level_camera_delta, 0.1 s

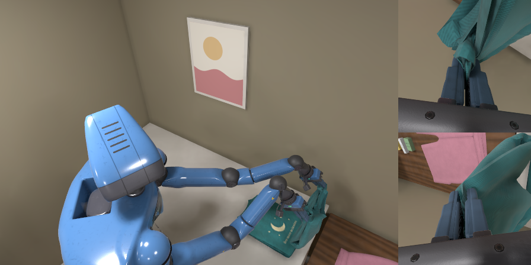R 395 1137 712, 56 78 -27, -63 61 48, 10. L 536 1139 897, 68 73 -4, -63 61 48, 9. Base. Camera 2286, -5 64 77, 100 8 0

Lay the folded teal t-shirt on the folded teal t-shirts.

R497523505500500500496 L496523504499499500496 B500500500
